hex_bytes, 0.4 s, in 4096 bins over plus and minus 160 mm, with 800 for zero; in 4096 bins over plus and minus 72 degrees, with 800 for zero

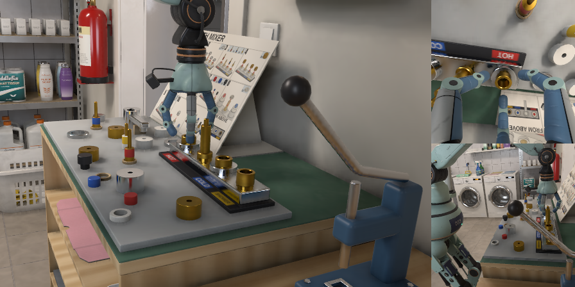R -43 253 934, 1 100 0, -10 0 99, 56, tips 0 -35 146, 33 19 146, -30 18 146. Base. Camera 325, 1 28 96, 100 -5 0

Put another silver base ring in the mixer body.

8729C46F88008008008FE8007ED8008008008007EE80C800800800800
